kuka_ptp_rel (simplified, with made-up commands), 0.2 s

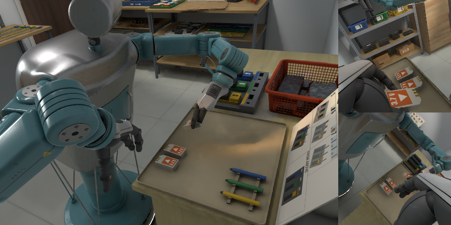R joints 98 69 -44 104 127 -103 -49, 449 -311 951, 0 0 -100, -11 99 0, 96, tips 15 -12 123, 21 106 124, 4 106 125. L joints 106 30 -80 93 121 -72 -24, 486 27 843, -36 -2 -93, 0 100 -2, 19, tips 15 -24 124, 15 -72 125, 6 -45 63. Torso joints 101. Base. Camera 734 -608 1317, -40 74 -54, 90 42 -9

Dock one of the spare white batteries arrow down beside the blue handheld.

R: PTP_REL {A1 -0.04, A2 0.15, A3 0.06, A4 0.21, A5 0.09, A6 0.08, A7 0.05}
L: PTP_REL {A1 0.62, A2 7.79, A3 1.51, A4 4.42, A5 -1.43, A6 -0.83, A7 -4.18}
L: GRIP(4.3)
